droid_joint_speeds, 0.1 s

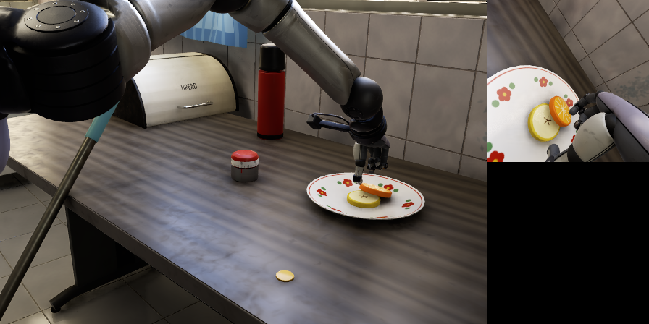R joints 115 29 -49 79 -79 32 91, 424 -591 813, 0 0 -100, 80 -60 0, 34, tips 13 7 94, 13 69 93, 5 37 62, -9 34 56. Torso joints 715. Camera -427 -320 1156, 94 -4 -34, -4 -100 1

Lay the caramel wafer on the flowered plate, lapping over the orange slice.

[0.30, -0.17, -0.18, 1.03, 0.76, 0.42, -1.22, 0.66, 0.002, -0.025, 0.001, 0.002, -0.026, 0.005, 0.000, 0.000, 0.000, 0.000, 0.000, 0.000, 0.000]
